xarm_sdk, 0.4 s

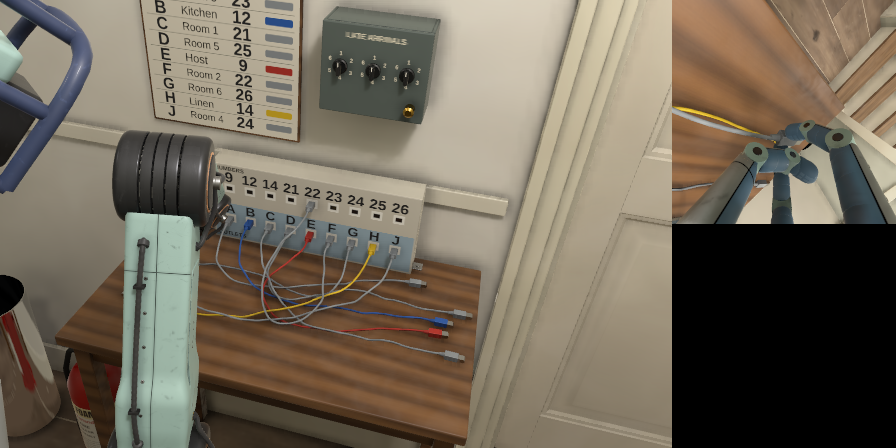R 339 219 63, -9 45 -89, -17 88 45, 19, tips 0 26 110, 12 3 142, -13 3 143. Base. Camera -409 -289 843, 80 17 -57, 24 -97 6
arm.set_servo_cartesian([339.4, 219.4, 62.8, 153.0, -0.2, -169.2])
arm.set_gripper_position(112)
arm.move_thumb(0.0, 25.9, 109.9)
arm.move_index(12.4, 3.1, 142.0)
arm.move_middle(-13.1, 3.2, 142.7)
base.move(0.0, 0.0, 0.0)

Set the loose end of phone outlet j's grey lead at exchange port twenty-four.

arm.set_servo_cartesian([357.6, 181.7, 156.1, 152.7, -0.4, -189.3])
arm.set_gripper_position(22)
arm.move_thumb(0.0, 25.9, 110.0)
arm.move_index(-2.2, 2.2, 134.6)
arm.move_middle(1.8, 0.9, 135.2)
base.move(0.2, 0.0, 0.0)
